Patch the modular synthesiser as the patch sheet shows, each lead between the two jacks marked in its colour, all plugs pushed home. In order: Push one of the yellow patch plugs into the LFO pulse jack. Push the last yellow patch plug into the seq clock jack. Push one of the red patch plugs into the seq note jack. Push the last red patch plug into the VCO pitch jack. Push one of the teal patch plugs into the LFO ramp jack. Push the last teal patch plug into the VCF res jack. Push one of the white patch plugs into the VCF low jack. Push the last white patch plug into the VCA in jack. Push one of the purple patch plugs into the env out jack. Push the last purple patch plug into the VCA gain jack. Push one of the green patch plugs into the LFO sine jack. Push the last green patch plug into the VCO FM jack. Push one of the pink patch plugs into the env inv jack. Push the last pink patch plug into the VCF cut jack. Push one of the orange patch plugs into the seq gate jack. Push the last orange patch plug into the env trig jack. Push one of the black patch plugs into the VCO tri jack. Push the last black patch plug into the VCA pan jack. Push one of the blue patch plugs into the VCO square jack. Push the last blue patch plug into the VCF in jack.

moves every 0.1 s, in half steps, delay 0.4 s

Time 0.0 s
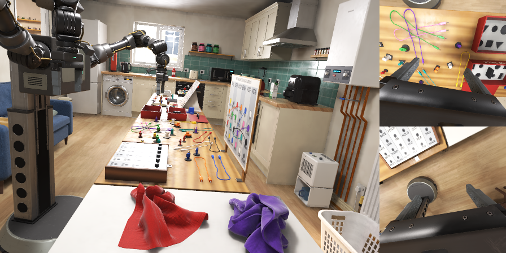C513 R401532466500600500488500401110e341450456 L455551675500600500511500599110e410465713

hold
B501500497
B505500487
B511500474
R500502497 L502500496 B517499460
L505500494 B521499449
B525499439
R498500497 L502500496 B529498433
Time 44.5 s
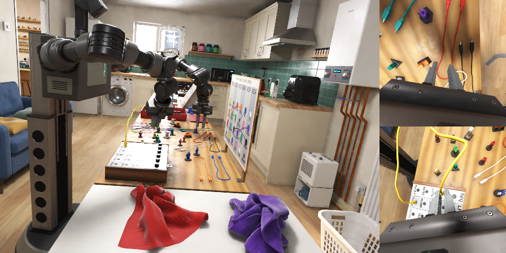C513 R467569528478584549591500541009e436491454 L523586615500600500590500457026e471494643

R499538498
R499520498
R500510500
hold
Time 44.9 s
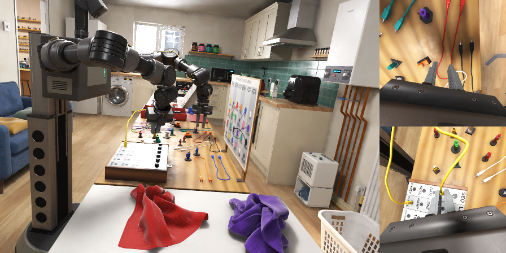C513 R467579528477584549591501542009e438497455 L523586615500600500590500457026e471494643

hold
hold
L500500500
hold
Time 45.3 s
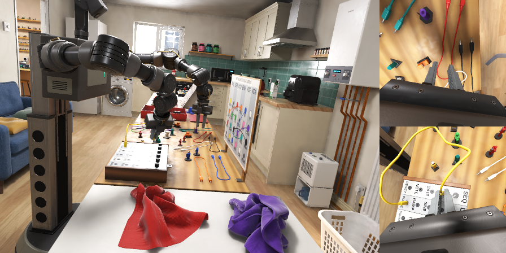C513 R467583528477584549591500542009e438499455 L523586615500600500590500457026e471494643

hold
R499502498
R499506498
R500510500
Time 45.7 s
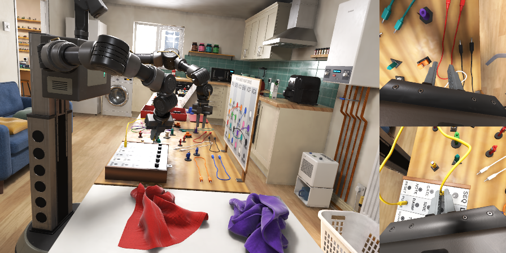C513 R467583528477584549591500542009e438499455 L523586615500600500590500457026e471494643

R500512500
R500512500
R500514500 L500502500500502500492
R500516500 L500514503
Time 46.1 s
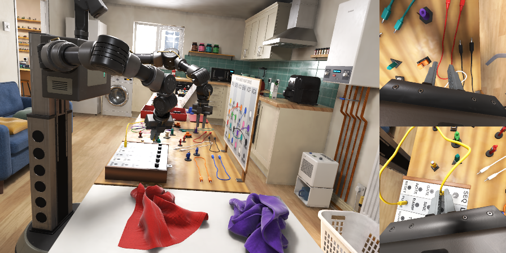C513 R467584528477584549591500542009e438499455 L523586615500600500590500457026e471494643

R500518500 L501528504
R499520498 L502544506e503542500
R499522498 L504552505e504554499
R499522498 L502552503
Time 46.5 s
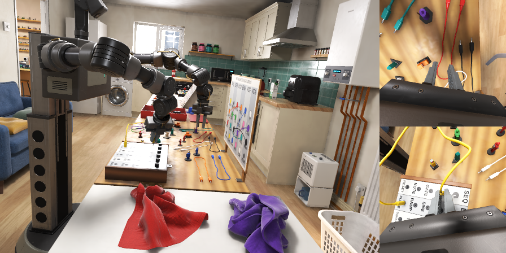C513 R467586528477584550591500542009e439501456 L523587615500600500590500456026e471494643

R499522498 L502546503
R499520498 L500540500
R499516498 L502532499
R499508498 L503522498
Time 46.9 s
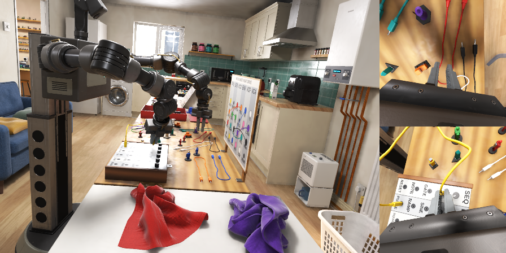C513 R467588528477583550591500542009e439503456 L523595616500600500590500456018e472503643

R499500498 L503512500
R499496498
hold
hold
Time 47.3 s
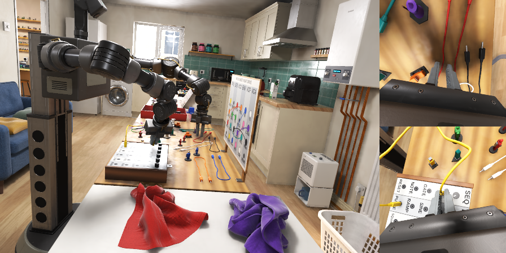C513 R467589528477583550591500542009e439503456 L523602616500600500590500456018e472508641

L500498500500498500482
hold
hold
hold
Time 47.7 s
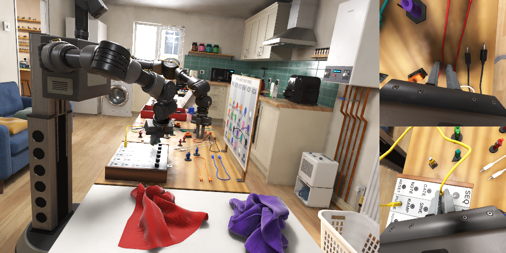C513 R467589528477584550591500541009e439503456 L524603617500600500590500456018e472508641

hold
hold
hold
hold
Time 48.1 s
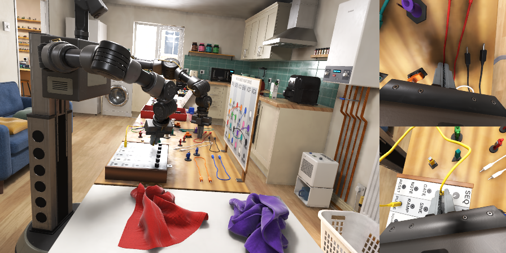C513 R467589528477584550591500541009e439503456 L524603617500600500590500457003e472508641

hold
R499496498500500500510
hold
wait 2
R504492495 L500496500
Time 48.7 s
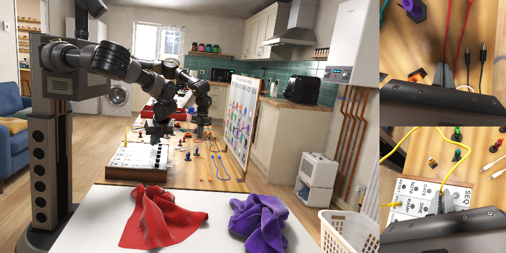C513 R467589528477584550591500541009e439503456 L524603617500600500590500457003e472508641

R508478487 L500486500
R510458477 L501474502502502499500
R511442472 L501464504
R513424470 L506458511505506496500
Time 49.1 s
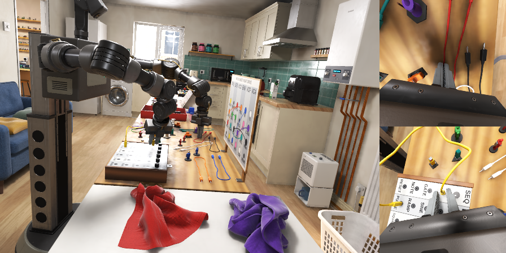C513 R467589528477584550591500541019e439502455 L524603616500600500590500457003e472508641

R517408469500502500500e480440487 L513452520507512492500
R526398485510510503500e478450484 L519446528510518490500
R538398514524526509500e477478480 L523434533512522489500
R546410538535538513540 L524420535514524485500
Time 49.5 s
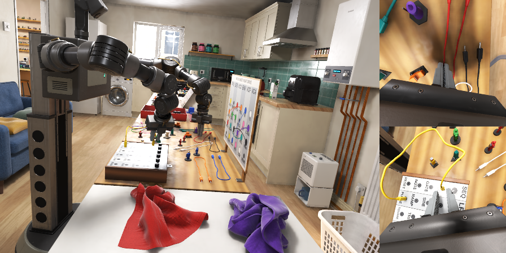C513 R469580523477584550591500541019e436496453 L524598617501600501590500456002e472503643

R549428548538542511540 L528408537514524482500
R541448544533536507540 L531402544515530481500
R531464534526528505540 L536396551516536478500e482432546
R520476523517518502540 L540390555518542474500e478434557
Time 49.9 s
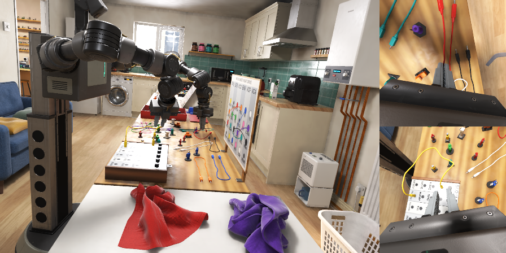C513 R475561522481578560595500531019e432490449 L528587622508599507584497445002e471493646

R508490511510508500540 L541384554521544471500e470432560
R502496506504502499540 L539378551523548470500e465426557
R500500500500500500540 L534376545521548471500e462432562
R499500498500500500530 L531372537520546470500e459444569
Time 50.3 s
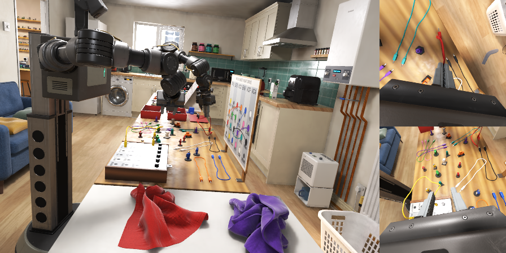C513 R482551530492564577600501510054e429497445 L534567631524596513569493428002e468480655

L527372532520546470500e460460573
L519372521518544471500e456462568
L510372503515544471500e453456561
L497382482512540473500e454452545
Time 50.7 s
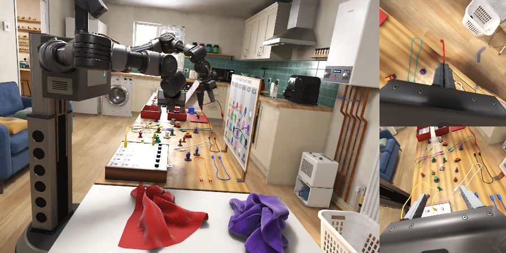C513 R483551531494562579600500508096e429498445 L541544640546587515542494409002e460467667

L485394466510534477500
R500500500 L479406456508530481500
L476414448505528484500
L470422440505526486500
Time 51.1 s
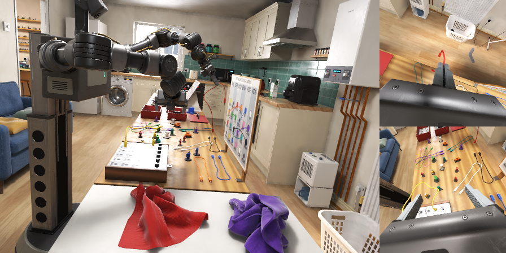C513 R483551531494561579600500508104e429498445 L544520643566575508513499401002e452459678

L461428429503526490500
L453436415502524493500
L447450404500522497500e482464473
L443464398498518501500e487464460
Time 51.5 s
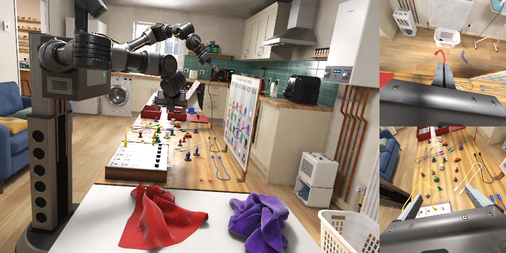C513 R483551531494561579600500508104e429498445 L540502634575566497493504400002e446452681

L440472395498516504500e491464452
L440474395499516506500e493468448
L440476395499516506500e495470444
L440476395499514506500e492472440
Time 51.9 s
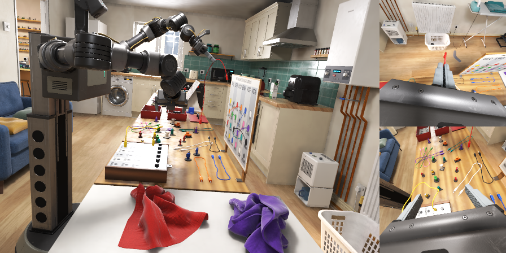C513 R483551531494561579600500508104e429498445 L531490618577562486478506403002e442445676

L440476395500514503500e491472439
L440478395501516504500e490474437
L440476395499516506500e489476436
L439476396499516506500e486478435
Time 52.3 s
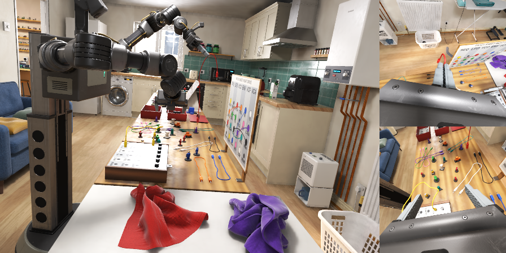C513 R483551531494561579600500508104e429498445 L520485598573565478468504405002e441439666

L440476398499514506500e485480434
L441478399500514503500e484482432
L446478406500514503500e483484435
L449480413500514503500
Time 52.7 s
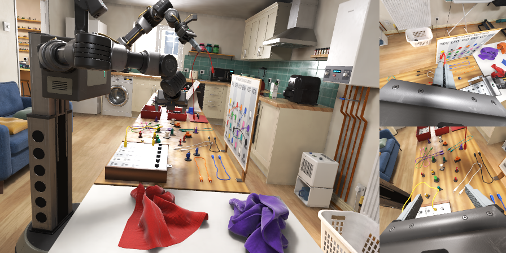C513 R483551531494561579600500508104e429498445 L508481577568567471459503409002e439434653

L454480422501512504500
L462484433500510503500
L465486441500508503500
L471488449500508503500
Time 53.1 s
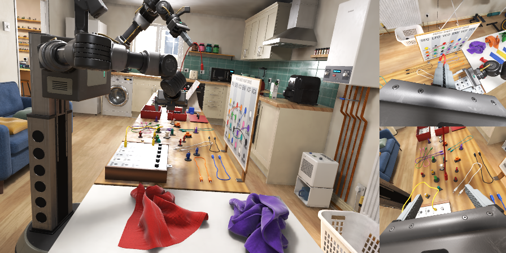C513 R483551531494561579600500508104e429498445 L497477558564569465450502413002e435431640

L475490457500506503500
L480492467498506501500
L485494476
L492496486
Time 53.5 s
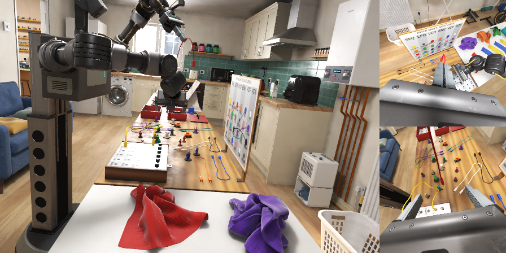C513 R483551531494561579600500508104e429498445 L490474545560570461445501417002e433430631

L495498494
hold
hold
hold
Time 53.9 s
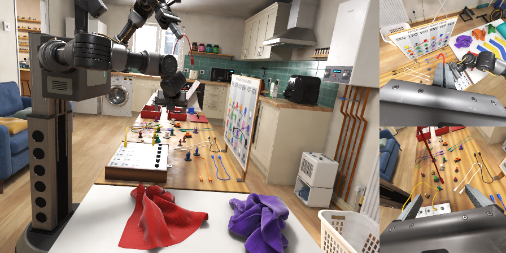C513 R483551531494561579600500508104e429498445 L486472539558571459442500419002e431430627

hold
hold
hold
hold
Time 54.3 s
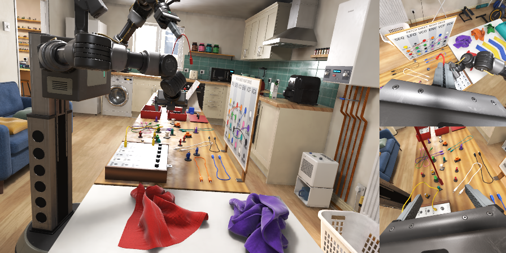C513 R483551531494561579600500508104e429498445 L486472539558570459442500419002e431430627

hold
hold
hold
hold
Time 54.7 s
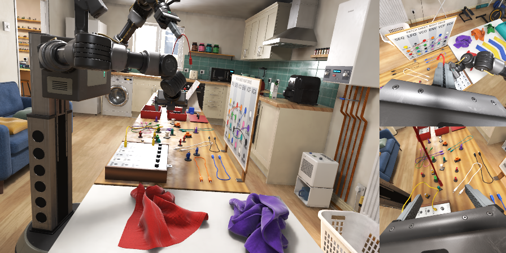C513 R483551531494561579600500508104e429498445 L486472539558570459442500419002e431430627

R498502514
R497502530
R496504551
R496504561
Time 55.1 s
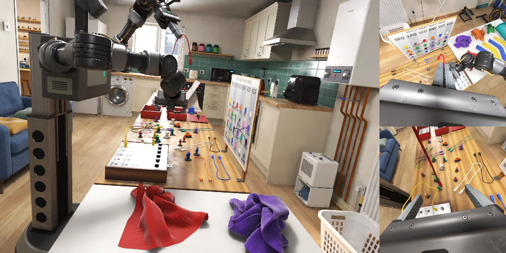C513 R483551531494561579600500508104e429498445 L486472539558570459442500419002e431430627

R494506565
R493508560500500500476
R496504548
R498502537
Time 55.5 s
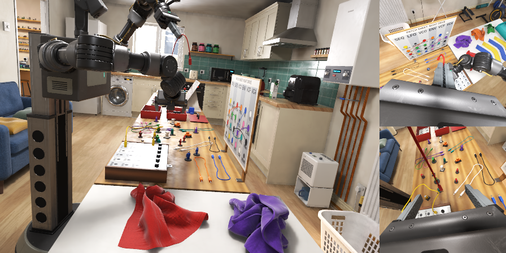C513 R482551537494561579600500508104e432500448 L486472539558571459442500419002e431430627

R499502518
hold
hold
R500498500500500500460
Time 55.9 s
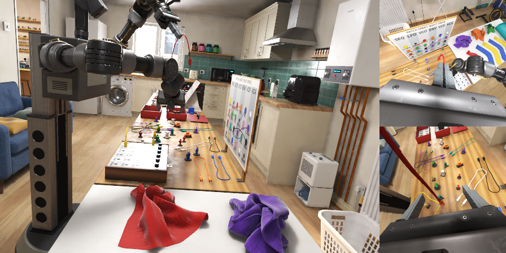C513 R482552548494562579600500508080e436501452 L486472539558570459442500419002e431430627

R500498500500500500460
R500500500500500500460
R500500500500500500460
R498500501500500500460
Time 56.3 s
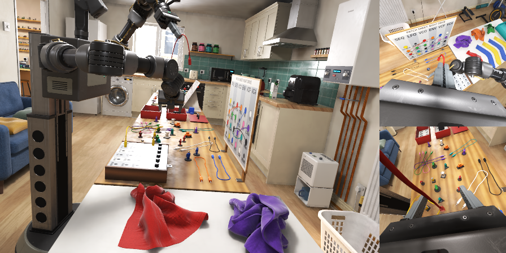C513 R481553549494561579600500508080e436502453 L486472539558570459442500419002e431430627

R498500501500500500468
hold
R500500500
R500500500499500498500
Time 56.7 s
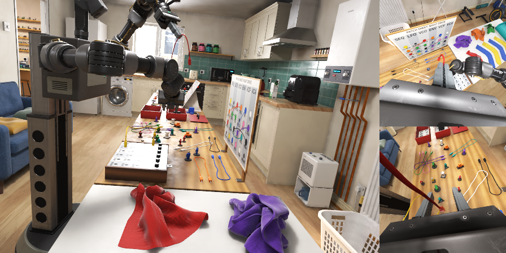C513 R481553549494561579600500508032e436502453 L486472539558570459442500419002e431430627

R502504499492500499500
R500512497482500499500
R500518497472500499500e520458530
R500522497466500498500e523450537
